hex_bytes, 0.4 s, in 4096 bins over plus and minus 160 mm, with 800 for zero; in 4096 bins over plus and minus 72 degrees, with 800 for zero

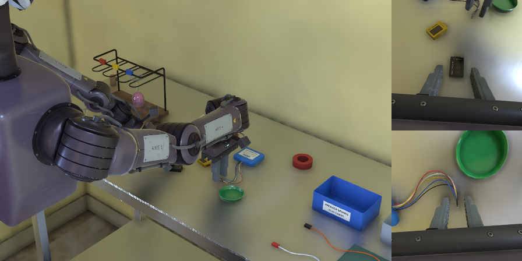R 62 1044 1541, 0 100 0, -64 0 -77, 24. L -84 1042 1604, 69 71 -14, -19 0 -98, 45. Camera 1067, 0 50 86, 100 1 0

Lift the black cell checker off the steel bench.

80980B87A7FC802810C7280A8088A6800800800969
